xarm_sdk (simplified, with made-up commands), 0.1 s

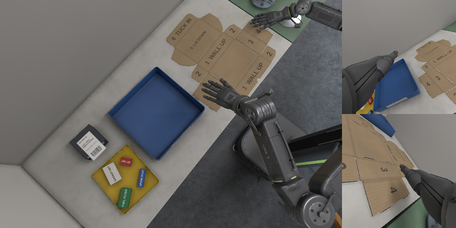R 560 -231 870, 13 11 -99, 75 64 17, 24, tips 47 87 63, 22 118 84, 3 129 86, -15 122 82, -34 103 71. L 470 357 1174, 5 -21 -98, -100 -6 -4, 24, tips 46 -87 63, 23 -118 84, 3 -129 85, -14 -120 84, -33 -100 75. Base. Camera 438 705 1986, 17 -20 -96, -76 -65 1
right.set_servo_cartesian([560.5, -230.9, 870.2, 170.1, 0.1, 130.7])
right.set_gripper_position(253)
right.move_thumb(46.7, 87.1, 62.9)
right.move_index(22.1, 118.5, 84.1)
right.move_middle(3.4, 129.0, 85.7)
right.move_ring(-14.6, 121.7, 81.9)
right.move_little(-33.9, 103.4, 71.3)
left.set_servo_cartesian([470.1, 356.5, 1174.3, -177.7, -12.2, -87.0])
left.set_gripper_position(254)
left.move_thumb(46.5, -87.0, 62.6)
left.move_index(22.6, -118.5, 84.1)
left.move_middle(3.2, -128.8, 85.3)
left.move_ring(-14.3, -120.1, 84.2)
left.move_little(-32.8, -100.4, 75.2)
base.move(0.0, 0.0, 0.0)

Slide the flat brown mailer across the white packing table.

right.set_servo_cartesian([560.6, -230.8, 870.2, 170.1, 0.1, 130.7])
right.set_gripper_position(252)
right.move_thumb(46.4, 86.5, 63.8)
right.move_index(22.3, 120.7, 80.9)
right.move_middle(4.1, 129.0, 85.3)
right.move_ring(-14.5, 121.2, 82.4)
right.move_little(-34.0, 103.4, 71.3)
left.set_servo_cartesian([461.0, 371.0, 1052.0, -183.8, -9.9, -91.2])
left.set_gripper_position(257)
left.move_index(22.1, -120.2, 81.5)
left.move_ring(-14.5, -122.1, 81.3)
left.move_little(-33.1, -101.9, 72.8)
base.move(0.0, 0.2, 0.0)
